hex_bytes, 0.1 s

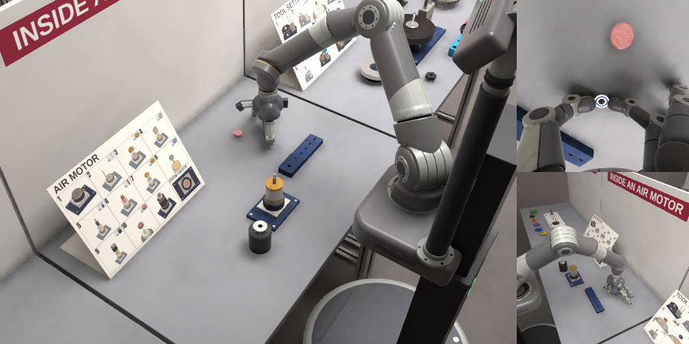R 39 1302 1460, 0 100 0, -11 0 99, 18, tips 0 -23 158, 30 115 165, 0 18 160, -30 115 165. Base. Camera 1311, 1 71 70, 100 -1 0

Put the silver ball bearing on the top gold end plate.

8007FE7E5800800800FB280080F8018007C381E8008008008007D3818800800800
